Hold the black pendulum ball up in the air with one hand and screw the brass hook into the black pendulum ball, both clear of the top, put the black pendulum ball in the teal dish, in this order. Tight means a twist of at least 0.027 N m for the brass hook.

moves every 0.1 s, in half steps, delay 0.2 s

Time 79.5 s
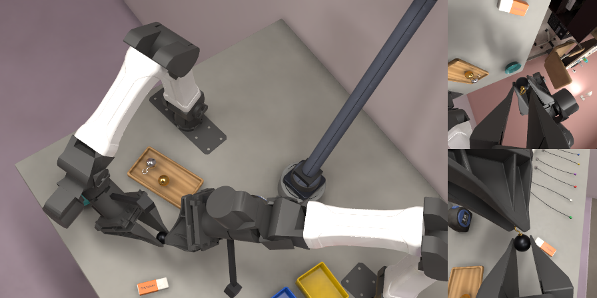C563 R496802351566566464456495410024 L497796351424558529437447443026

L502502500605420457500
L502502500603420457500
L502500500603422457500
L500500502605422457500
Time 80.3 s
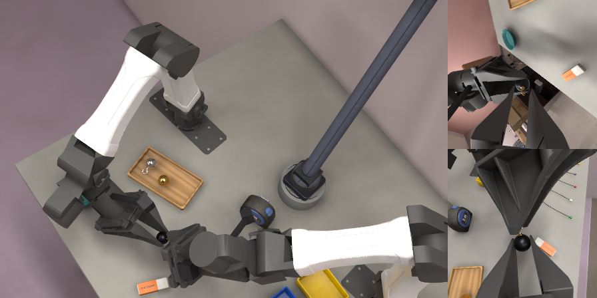C563 R496802351566566464456495410024 L498797351425559530531572438023

L498496500530476489497
L500496502
L500496500502498502497
L498496500502500502500
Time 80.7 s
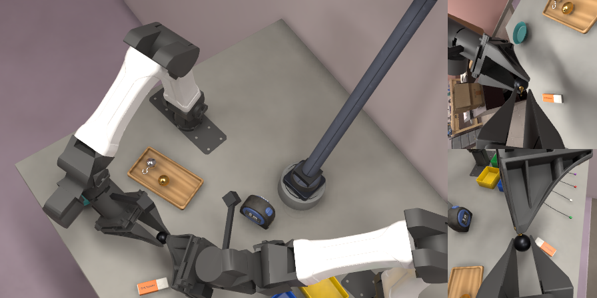C563 R496802351566566464457495410024 L498797351425559530559580490017

L498496500502500502497
hold
L500498502500500500497
hold
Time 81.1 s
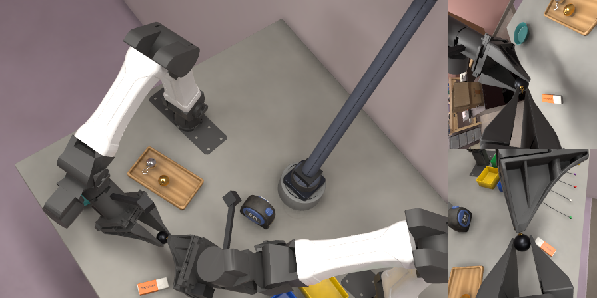C563 R496802351566566464456495410024 L498797351425559530559580491011

L498496500500500500497
hold
L500498500495504503500
L500498500467526515500
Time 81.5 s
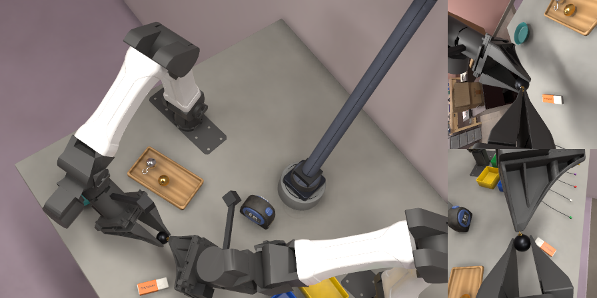C563 R496802351567566464456495410024 L498797351425559530559580490001

L500498500434550527500
L498500500415566534500
L498500500408570537500
L500500500406572536500
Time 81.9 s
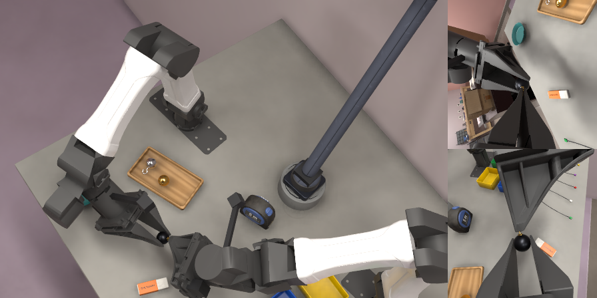C563 R496801351567565464456495410024 L498796351424558530549581467002

L500500500406572536500
L500502500406572536500
L500502500413568533500
L502502500439546522500
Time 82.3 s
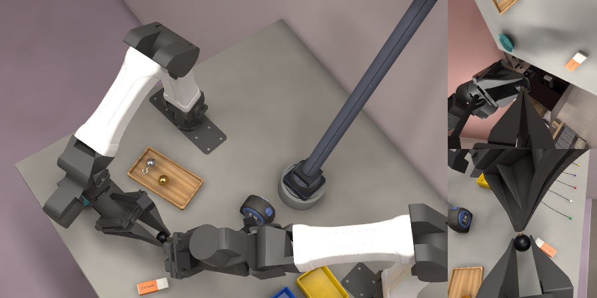C563 R496801351567565464456495410024 L498796351424558530503549413002

L502502500
hold
L502502500498502500500
hold
